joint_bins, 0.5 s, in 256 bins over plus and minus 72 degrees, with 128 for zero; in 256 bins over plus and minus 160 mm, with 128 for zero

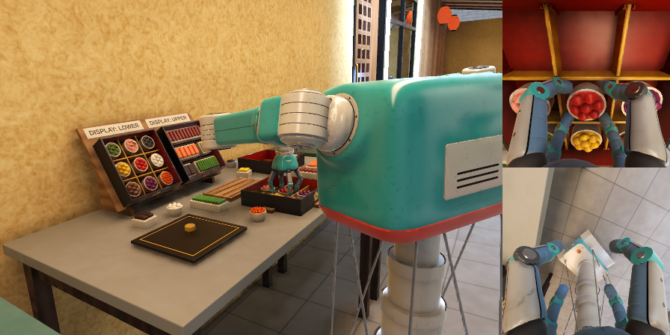R joints 78 78 -71 131 94 -83 -116, 356 -276 894, 0 -1 -100, -99 -10 0, 80, tips 0 -47 123, 47 0 123, 0 46 123, -46 0 123. L joints 79 30 -74 89 -99 86 -32, 463 67 812, -1 0 -100, -26 -96 0, 52, tips 0 33 123, 32 0 122, 0 -33 123, -33 0 123. Torso joints 371. Base. Camera -535 688 1188, 87 -43 -24, -45 -89 -4

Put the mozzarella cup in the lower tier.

128 128 128 128 128 128 128 160 128 128 128 128 128 128 128 128 128 128 128 128 130 129 129 129 130 130 128 113 128 129 128 130 128 129 128 127 128 128 128 128 128 128 128 128
